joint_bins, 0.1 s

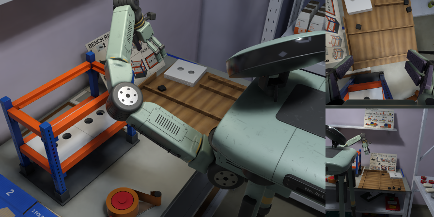R joints -24 115 68 74 52 101 33, 686 -247 345, -14 -36 -92, -98 17 8, 111. Torso joints 617. Base. Camera -10 723 1043, 42 -65 -63, -83 -56 2

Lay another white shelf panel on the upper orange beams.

128 128 128 128 128 128 128 235 128 131 115 128
